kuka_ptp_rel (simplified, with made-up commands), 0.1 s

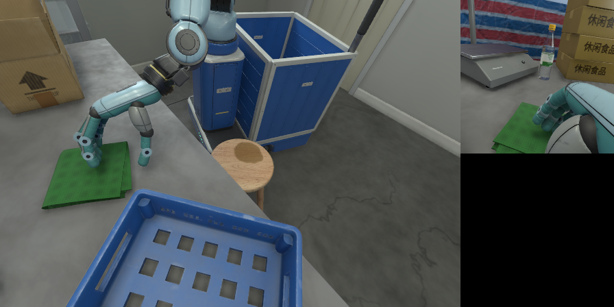R joints -65 22 27 93 79 -37 -12, 686 649 715, 25 45 -86, 97 -14 21, 68, tips 18 13 148, 25 99 149, 5 99 149, -15 100 145, -33 102 130. Camera 603 967 1068, -30 -57 -76, -93 36 10

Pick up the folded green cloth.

PTP_REL {A1 0.00, A2 0.15, A3 0.18, A4 -0.10, A5 -0.31, A6 -0.05, A7 0.38}
